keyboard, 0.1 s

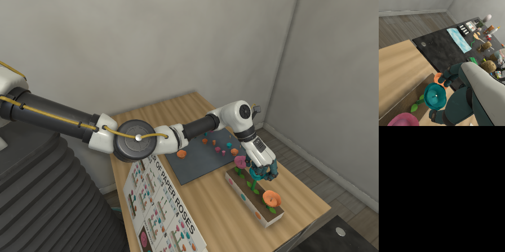R 213 521 385, 0 100 0, 70 0 -71, 55, tips 14 12 124, 24 81 125, 6 82 125, -10 40 66, -22 39 59. Base. Camera 697, -3 63 77, 100 5 0

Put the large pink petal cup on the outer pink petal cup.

> d1 r3
